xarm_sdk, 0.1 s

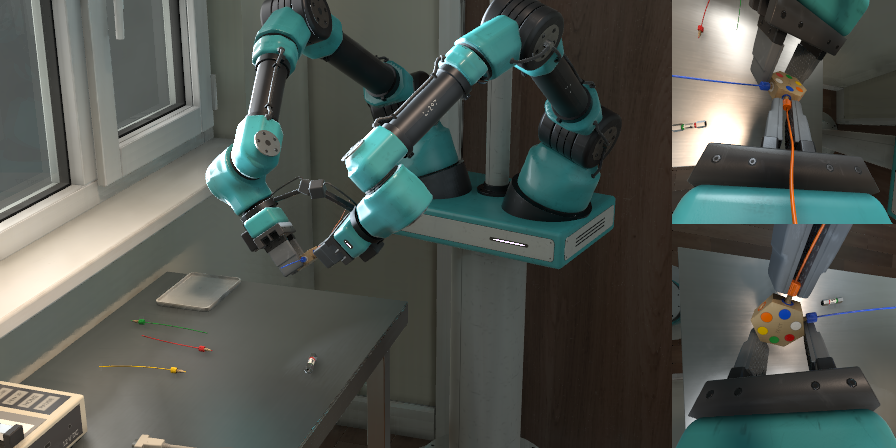R 711 -9 898, -1 64 -77, 86 39 32, 44. L 695 52 925, 1 -76 -65, -97 -17 20, 8. Camera 2128 1088 1611, -77 -55 -34, -57 82 -2
right.set_servo_cartesian([711.3, -8.8, 897.6, 157.4, -33.8, 127.5])
right.set_gripper_position(402)
left.set_servo_cartesian([694.6, 51.6, 924.8, 163.1, -47.4, -67.2])
left.set_gripper_position(73)

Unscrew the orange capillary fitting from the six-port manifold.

right.set_servo_cartesian([711.5, -8.7, 897.5, 157.6, -33.7, 127.3])
right.set_gripper_position(312)
left.set_servo_cartesian([689.1, 49.3, 927.8, 142.3, -35.0, -36.2])
left.set_gripper_position(1)
